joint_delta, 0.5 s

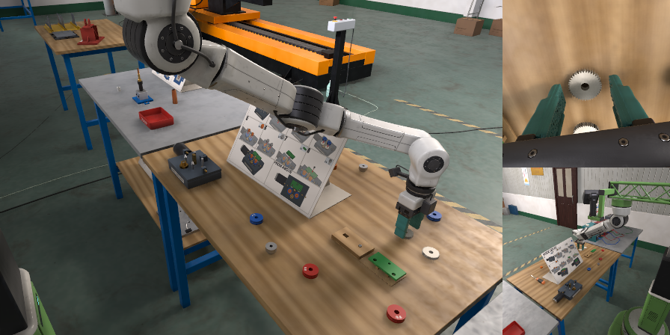R joints -2 56 70 40 -53 -76 50, 875 -238 24, 0 1 -100, 100 5 0, 56. Torso joints 597. Base. Camera 94 -662 695, 46 72 -52, 84 -54 0

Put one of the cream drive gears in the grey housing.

R511496494478501514509460
